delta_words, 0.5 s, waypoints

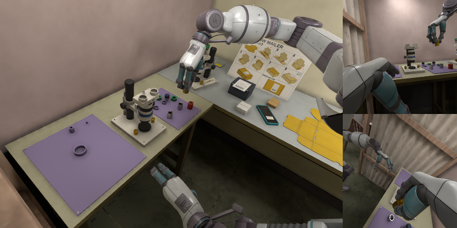R 119 422 679, -1 100 1, -59 0 -81, 15, tips 22 38 153, 34 73 154, 10 74 155. L 87 605 341, -6 73 68, 78 46 -43, 119, tips 21 14 152, 30 -130 154, 6 -130 154. Base. Camera 636, 8 65 75, 99 -13 0

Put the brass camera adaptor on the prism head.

R left 89 up 62 near 35 ccw 16 close 15t501514496i499495498m499492496 L right 0t500500500i500500500m500500500 B500500500
